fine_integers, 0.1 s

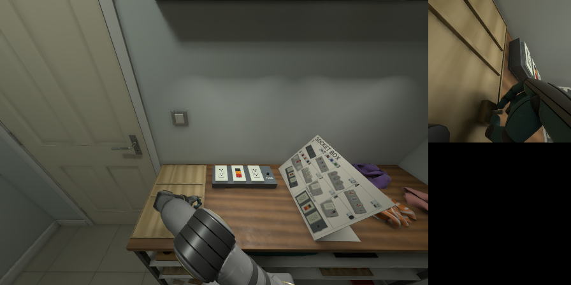R 400 239 28, -17 -30 -94, 86 -50 0, 6, tips 14 26 90, 15 52 91, 6 37 62. Base. Camera 28 159 677, 82 0 -57, 0 -100 0
40043,23927,2757,25406,14630,-4525,628,1442,2573,9006,1495,5243,9136,552,3680,6234,0,0,0

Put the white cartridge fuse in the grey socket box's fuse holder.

40022,23918,2765,25407,14631,-4519,211,1442,2974,9006,1495,4743,9136,557,3680,6257,0,-25,1
